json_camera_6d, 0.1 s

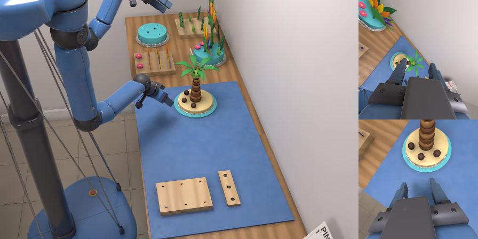R -65 -89 1960, 41 29 87, 74 44 -50, 60. L -60 -499 1897, 79 52 32, 40 -4 -92, 60. Base. Camera 2193, 0 -73 -68
{"right": {"position": [-0.065, -0.089, 1.960], "rotation": [0.531, -0.846, 0.037, 0.744, 0.445, -0.499], "gripper": 0.060}, "left": {"position": [-0.060, -0.499, 1.897], "rotation": [0.468, -0.851, 0.239, 0.396, -0.040, -0.917], "gripper": 0.060}, "base": [0.000, 0.000, 0.000]}

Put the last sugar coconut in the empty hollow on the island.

{"right": {"position": [-0.080, -0.073, 1.941], "rotation": [0.540, -0.840, 0.048, 0.741, 0.448, -0.500], "gripper": 0.060}, "left": {"position": [-0.060, -0.499, 1.897], "rotation": [0.468, -0.851, 0.239, 0.397, -0.040, -0.917], "gripper": 0.060}, "base": [0.000, 0.000, 0.000]}
